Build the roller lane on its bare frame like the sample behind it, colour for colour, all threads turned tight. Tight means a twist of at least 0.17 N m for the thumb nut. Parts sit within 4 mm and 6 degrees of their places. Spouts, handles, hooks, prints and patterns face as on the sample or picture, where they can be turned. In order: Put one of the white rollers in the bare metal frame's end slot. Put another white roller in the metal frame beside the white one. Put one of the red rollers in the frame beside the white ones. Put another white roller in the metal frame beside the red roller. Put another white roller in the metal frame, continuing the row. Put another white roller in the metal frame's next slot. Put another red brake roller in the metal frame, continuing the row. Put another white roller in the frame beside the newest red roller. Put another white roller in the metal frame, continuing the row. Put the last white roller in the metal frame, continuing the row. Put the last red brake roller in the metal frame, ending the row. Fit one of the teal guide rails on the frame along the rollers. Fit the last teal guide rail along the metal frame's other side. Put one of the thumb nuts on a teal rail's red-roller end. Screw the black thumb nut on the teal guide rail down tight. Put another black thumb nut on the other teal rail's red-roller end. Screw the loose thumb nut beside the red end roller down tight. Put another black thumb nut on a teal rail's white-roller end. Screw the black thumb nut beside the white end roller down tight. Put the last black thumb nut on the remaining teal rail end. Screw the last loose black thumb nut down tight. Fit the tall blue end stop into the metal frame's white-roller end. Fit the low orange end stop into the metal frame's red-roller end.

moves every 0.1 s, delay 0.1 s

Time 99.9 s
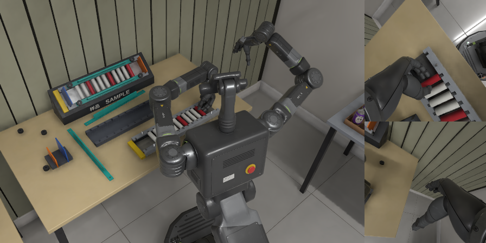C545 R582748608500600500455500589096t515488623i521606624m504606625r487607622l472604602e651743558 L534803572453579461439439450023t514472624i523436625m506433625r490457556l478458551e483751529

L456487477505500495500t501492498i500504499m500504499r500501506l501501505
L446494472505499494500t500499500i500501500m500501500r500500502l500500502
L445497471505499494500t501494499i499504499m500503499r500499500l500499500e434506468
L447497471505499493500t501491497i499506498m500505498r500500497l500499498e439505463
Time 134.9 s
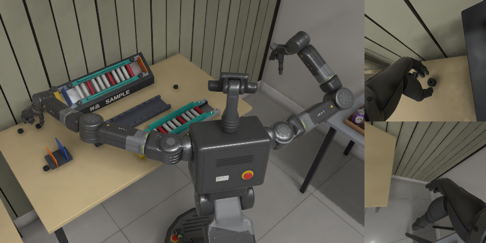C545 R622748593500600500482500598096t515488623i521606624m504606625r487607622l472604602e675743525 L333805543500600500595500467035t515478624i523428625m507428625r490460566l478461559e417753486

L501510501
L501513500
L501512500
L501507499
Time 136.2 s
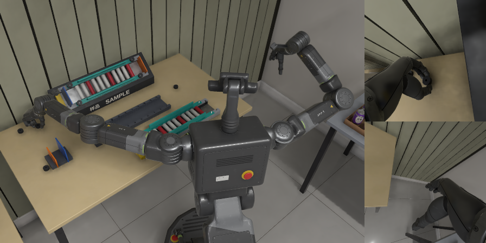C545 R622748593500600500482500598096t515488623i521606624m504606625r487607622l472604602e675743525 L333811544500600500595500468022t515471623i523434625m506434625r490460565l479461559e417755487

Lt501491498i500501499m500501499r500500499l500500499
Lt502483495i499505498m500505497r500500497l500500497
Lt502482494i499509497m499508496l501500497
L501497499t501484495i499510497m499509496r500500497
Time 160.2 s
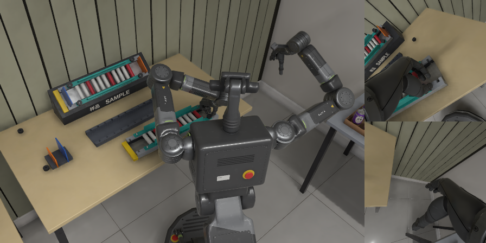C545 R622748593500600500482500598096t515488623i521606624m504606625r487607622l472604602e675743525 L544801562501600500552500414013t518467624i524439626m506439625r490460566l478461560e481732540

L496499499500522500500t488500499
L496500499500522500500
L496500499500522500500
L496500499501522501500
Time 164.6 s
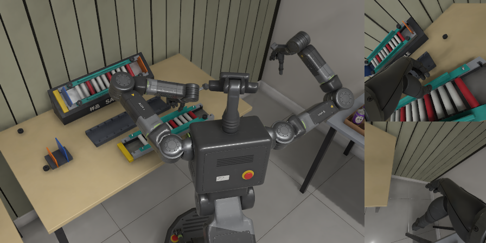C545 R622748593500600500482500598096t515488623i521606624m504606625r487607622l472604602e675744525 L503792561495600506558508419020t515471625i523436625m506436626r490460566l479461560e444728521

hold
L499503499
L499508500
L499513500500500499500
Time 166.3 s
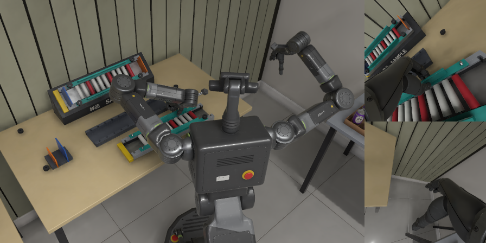C545 R622748593500600500482500598096t515488623i521606624m504606625r487607622l472604602e675743525 L502800561496600506558507419004t515463625i524444626m506444626r490460566l479461560e444733523

Lt502484494i498509497m500507496r500500499l500500499
Lt504468484i497515492m499513491r500500497l500500497
Lt506457475i495519490m498517488
L500499499t506459476i495519490r500500497e501496500
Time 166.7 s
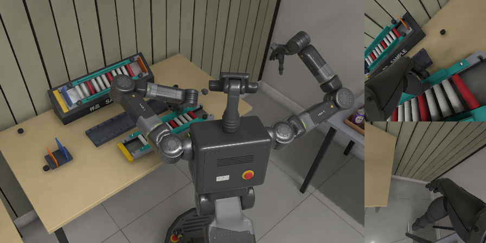C545 R622748593500600500482500598096t515488623i521606624m504606625r487607622l472604602e675744525 L502800561496600506558507419000t516461624i525447625m507447625r490460564l479461557e444733523

L503499502i493520490m498518489r500500497l501499497
L506499505500499500500
L508499507500498500500t506461477r500500497
L511499510501498499500r500500497l500500498
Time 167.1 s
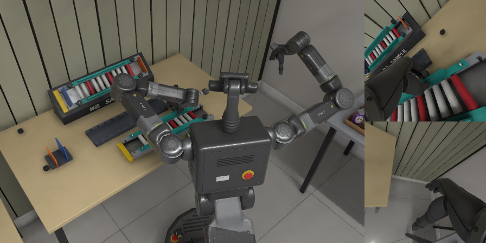C545 R622748593500600500482500598096t515488623i521606624m504606625r487607622l472604602e675743525 L503800562495600505559507419000t514461624i524447625m505446625r490460561l479460555e445732523

L514499512501498499500
L513499512r500499498l500500498
L513499511500498500500
L512499510500497500500
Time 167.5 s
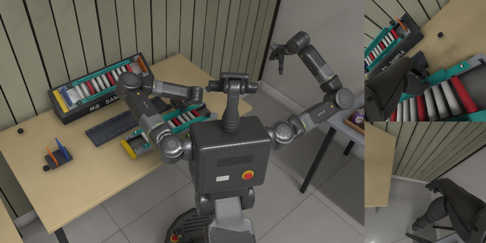C545 R622748593500600500482500598096t515488623i521606624m504606625r487607622l472604602e675743525 L507800566496600506561507421000t514461624i524447625m505446625r490460558l479460553e450732527

L511499509t508460477m500519488r499499499l500499499
L509499508501498499500t506469485i496515493m500515492r500499499
L506499505t502489496i499505498m500505497
L504499503t500501500i500499500m500499500r500501501l500501501
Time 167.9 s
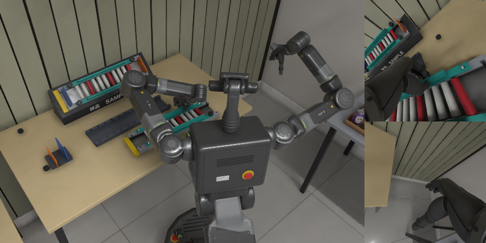C545 R622748593500600500482500598096t515488623i521606624m504606625r487607622l472604602e675743525 L511800569496600505563507423000t513462624i525448625m505446625r490459557l478459552e455733530

Lt500501500i500498500m500499500r500501501
Lt501501500i500498500m500498500
Lt501501500i500497500m500498500
Lt502504500i499493500m500495500r500500501l501500501
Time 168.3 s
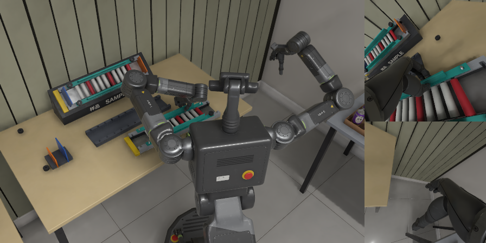C545 R622748593500600500482500598096t515488623i521606624m504606625r487607622l472604602e675743525 L512800570496600506563507423005t512465624i525445625m505443625r490460558l478460553e455733531

Lt502507500i499492500m500494500r500500504l501501504
Lt502505500m501495500r500501504l501501503
Lt501502500r500502503l500501503
Lr500500502l500500502
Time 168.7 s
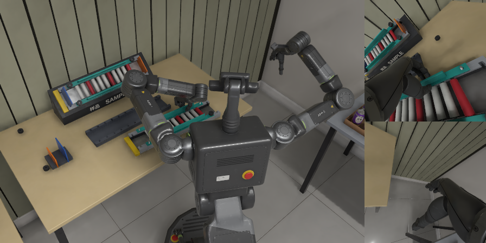C545 R622748593500600500482500598096t515488623i521606624m504606625r487607622l472604602e675743525 L512800570496600506563507423018t515470624i524438625m506437625r491461562l479461556e455733531

Li500499500r500500502l500500502
hold
Lr500500502l500500502
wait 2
L499490499r500499501
L501482498500499500500e502487497
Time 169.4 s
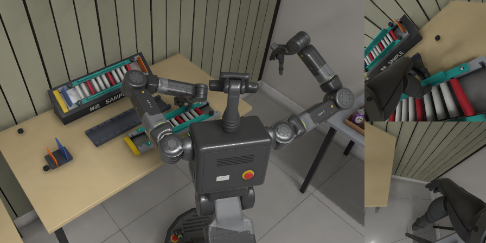C545 R622748593500600500482500598096t515488623i521606624m504606625r487607622l472604602e675743525 L512800570496600506563507423018t515470624i524437625m506437625r491460565l478461559e455732531

L513477496500494500500e519481503
L527478493499488499500t500503500i500497500m500496500e537472508
L537483491498482499500t500509500i500492500m500491500e553469511
L540490490498480499500t500508500e556477511
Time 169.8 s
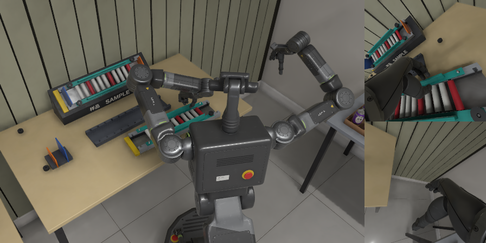C545 R622748593500600500482500598096t515488623i521606624m504606625r487607622l472604602e675743525 L520792568496600504574505432024t515473624i524434625m506433625r491460566l478461559e467723533

L542495490499479498500e554490512
L541498490499480498500e553496510
L541499490499480498500i500499500e550504510
L539500490499481498500e543516512
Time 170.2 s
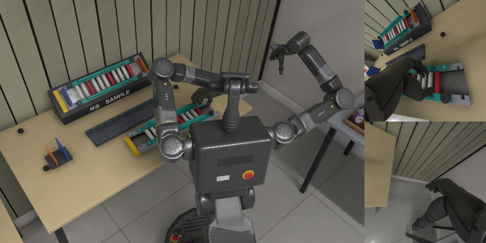C545 R622748593500600500482500598096t515488623i521606624m504606625r487607622l472604602e675743525 L537791564498600502590503456035t515478624i524429625m506428625r491460566l478461559e488720537

L528505492499486498500e526526513
L516509496499492499500e516523510
L505508498500496499500
L501502499
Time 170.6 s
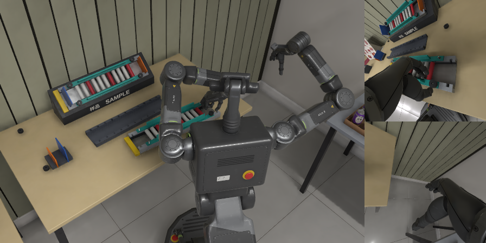C545 R622749593500600500482500598096t515488623i521606624m504606625r487607622l472604602e675743525 L546793562499600500595501468035t515478624i524428625m506428625r491460566l478461559e495727540

hold
hold
hold
L499503499
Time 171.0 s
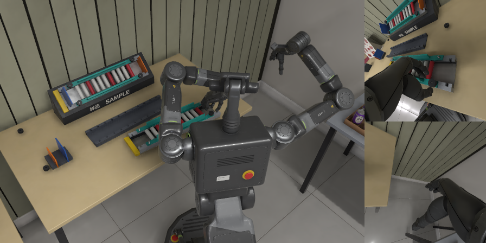C545 R622748593500600500482500598096t515488623i521606624m504606625r487607622l472604602e675743525 L546794562499600500595501469035t515478624i524428625m506428625r491460566l478461559e496728540

L499508499
L499513499e501515505
L499515499e500522507
L499515499
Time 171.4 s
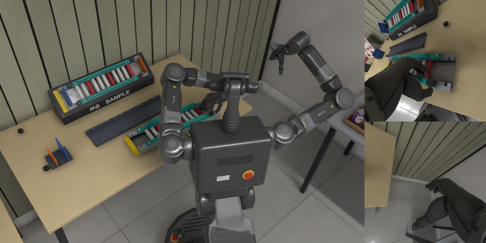C545 R622748593500600500482500598096t515488623i521606624m504606625r487607622l472604602e675743525 L546797562499600500595501469035t515478624i524428625m506428625r491460566l478461559e496730541

L499512499500501499500
hold
L499501498
hold
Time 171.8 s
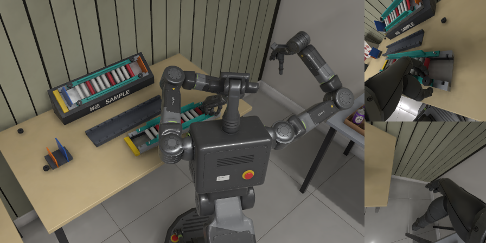C545 R622748593500600500482500598096t515488623i521606624m504606625r487607622l472604602e675744526 L546801562500600500595500468035t515478624i524428625m506428625r491460566l478461559e495735543

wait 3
Lt501490498i500504499m500505498r499500499
Lt502476494i499511498m500511497r499500497l501499498
Lt504465487i498518496m500517494
L499499499i498514496r500500497l501499497
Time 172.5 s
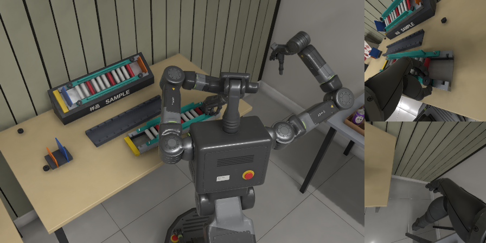C545 R622748593500600500482500598096t515488623i521606624m504606625r487607622l472604602e675744526 L546801562500600500595500468023t515471623i523432624m506433624r490460565l479461559e495735543

Lt502477492i499511497m500510497r500500497
Lt502474490i499513496m499512496l500500498
Lt504467484i498516494m499516493r500500497l500500498
L498499499500504501500t504465482i497516494l500500498
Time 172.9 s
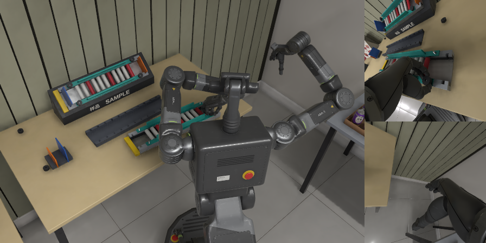C545 R622748593500600500482500598096t515488623i521606624m504606625r487607622l472604602e675743526 L546801562500600500595500468018t516469623i524436624m506436624r490460561l479460556e495735543

L498500499500511501500t505462481i497519493m500518492r500499497l500499498e496501500
L498500499500517500500r500499497l500499498e490510502
L498500500500521500500
L498500501500522500500t502462481r500499498l500499498
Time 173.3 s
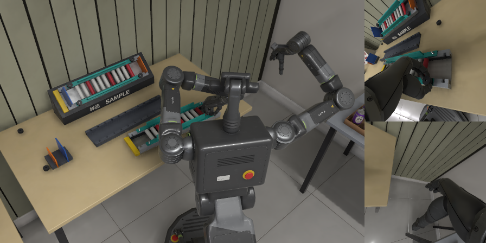C545 R622748593500600500482500598096t515488623i521606624m504606625r487607622l472604602e675743525 L546801562500600500590500457017t518469623i524436624m507437624r490459558l478459553e493736543

L499500501500522500500m498516493
L499500501500522500500t500462482i497518494r500499499e491484495
L499500501500522500500
L499500501500522500500t499464483i498517494m499514494r500499500
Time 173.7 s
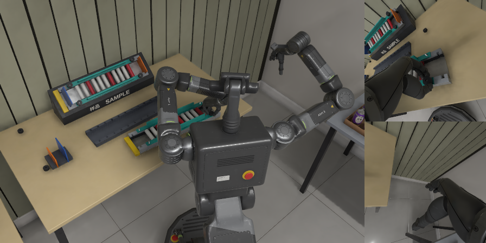C545 R622748593500600500482500598096t515488623i521606624m504606625r487607622l472604602e675743525 L545801562500600500572500430017t519469623i523436625m506438623r490458556l478458551e487733542

L499500501500522499500t498465484m499513494e485494496
L500500501500522499500t497467485i498517494m499512495
L500500501501522500500t496468486i497516495
L500500501501522500500t495469487i497515495m500511496
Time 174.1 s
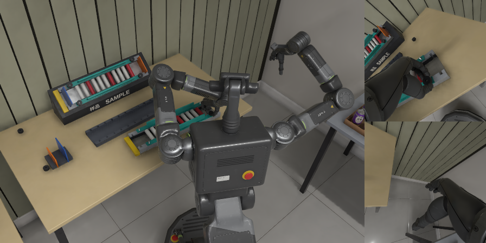C545 R622748593500600500482500598096t515488623i521606624m504606625r487607622l472604602e675744526 L545801562500600499552499415016t520469623i524436625m505439623r490457556l478458551e483731540

L500500501500522500500t494470487m501510496
L500500501500522500500
L500500501500523500500t492471488i499515495m501509496
L500500500500523499500i499514495e479501494
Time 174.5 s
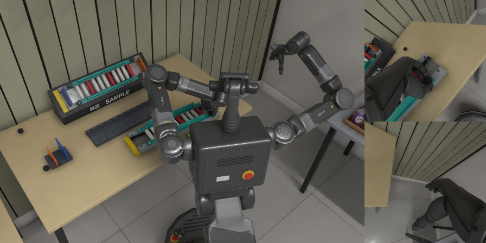C545 R622748593500600500482500598096t515488623i521606624m504606625r487607622l472604602e675744526 L545801562499600500527500404017t521469624i523436625m505439624r490457556l478458551e476731539

L500500500500523499500t490471488
L501500500500523499500t490472488m501508496
L501500500500523500500t489472488e480502493
L501500500500519500500t489471487
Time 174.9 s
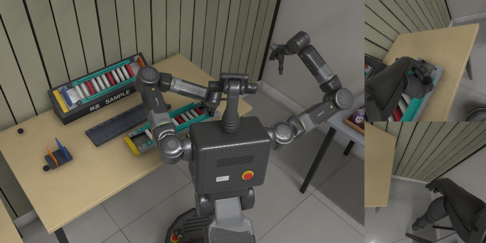C545 R622748593500600500482500598096t515488623i521606624m504606625r487607622l472604602e675744526 L545801562500600499498499400016t522469624i523436625m505440624r490457556l478458551e468732537

L501500500501512499500t489469486i498514495m500508496
Lt489468485i498515495
Lt488468485m500509496
Li499516495
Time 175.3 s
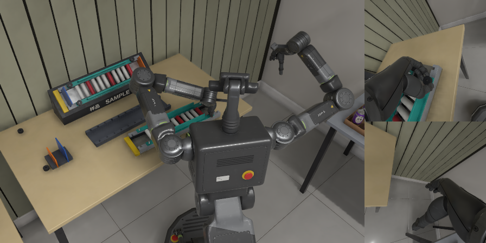C545 R622748593500600500482500598096t515488623i521606624m504606625r487607622l472604602e675744525 L545801562500600500482500402016t522469624i523436625m505440623r490457556l478458551e464732535

Lt494475490i499512496m500507497
Lt496491498i500504499m500502499
Lt500501500i500499500m500499500
L502500500500501500500i500499500m500498500
L501500499t498501500i500498500m500497500
Lt497501500i500497500m500496501
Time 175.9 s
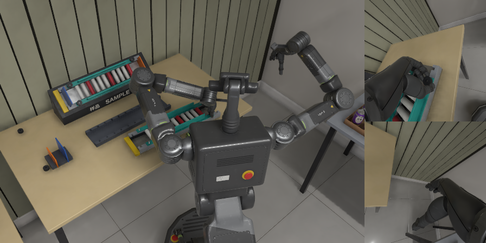C545 R622748593500600500482500598096t515488623i521606624m504606625r487607622l472604602e675744525 L545802562500600500482500402019t524471624i523434625m504440623r490457556l478458551e463732535

Lt496505500i500495500m501493501r500501501l500501501
Lt493506500m501491502r500501504l500500503
Lt493506500i500498500m502492501l500501503
Lt495502500m501496501r500501507l501502506
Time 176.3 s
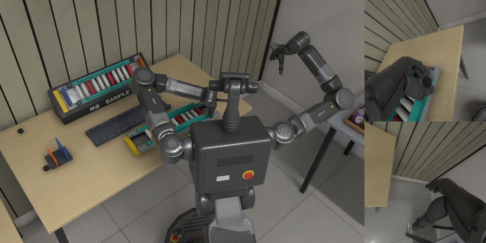C545 R622748593500600500482500598096t515488623i521606624m504606625r487607622l472604602e675743525 L545802562500600500481500402032t517477624i523430625m506430625r490458559l478459553e464732535

hold
Lr500501505l500500503
Ll500500502
hold
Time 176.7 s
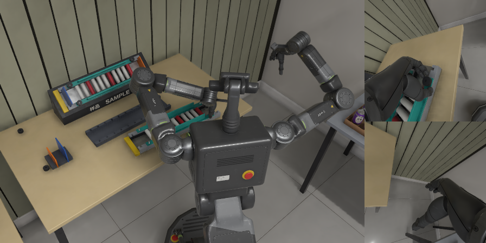C545 R622748593500600500482500598096t515488623i521606624m504606625r487607622l472604602e675743525 L545802562500600500481500402033t515478624i523430625m506429625r490460565l478460558e464732535

hold
L500491499l501500501
L498482501
L490474512500496500500
L480475525500492500500t500501500i501499500m500499500e490488490
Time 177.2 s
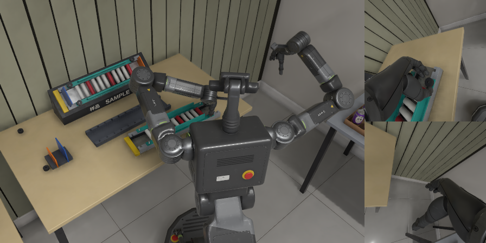C545 R622748593500600500482500598096t515488623i521606624m504606625r487607622l472604602e675743525 L545798563500600500482500402033t515478624i523430625m506429625r490460566l479461560e463731534

L471483538500489500500e487494491
L466495544500487500500e488501495
L464503547500486500500
L463505548500485500500
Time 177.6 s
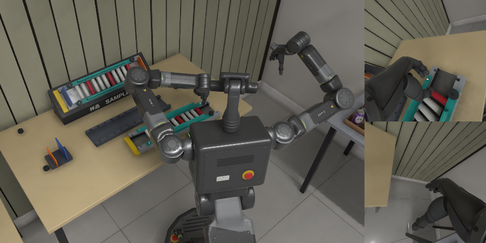C545 R622748593500600500482500598096t515488623i521606624m504606625r487607622l472604602e675743525 L534793578500600499497499400035t515478624i524429625m506428625r490460566l479461560e458729531

L463505548501485500500
L463505547501486500500e499510503
L464505547501486500500e504508505
L464506547501486500500e508510508
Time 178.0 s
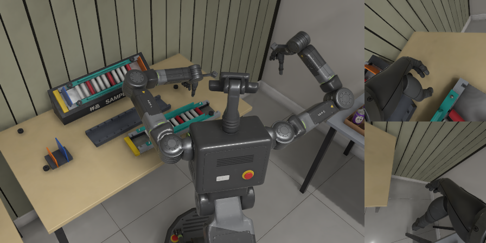C545 R622748593500600500482500598096t515488623i521606624m504606625r487607622l472604602e675743525 L520795597500600499517499401035t515478624i524429625m506428625r490460566l479461560e456733531

L465506547501486500500e511510509
L465508546501486501500
L468510542501487501500
L473514536501489500500
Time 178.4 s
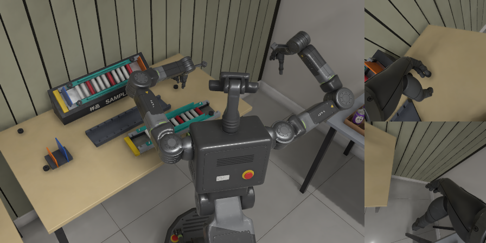C545 R622748593500600500482500598096t515488623i521606624m504606625r487607622l472604602e675743525 L505799618500600499537499407035t515478624i524429625m506428625r490460566l479461560e461738536

L482516523501493500500
L491517511501496500500
L497511503
hold
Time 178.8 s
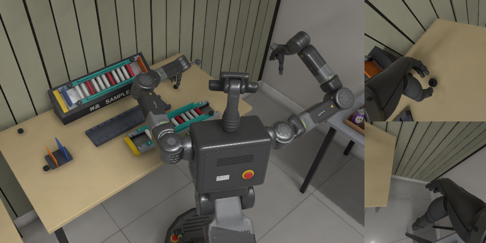C545 R622748593500600500482500598096t515488623i521606624m504606625r487607622l472604602e675743525 L500805625500600499543499410035t515478624i524429625m506428625r490460566l479461560e464743538

hold
hold
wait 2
L501505498
L502511497500499500500
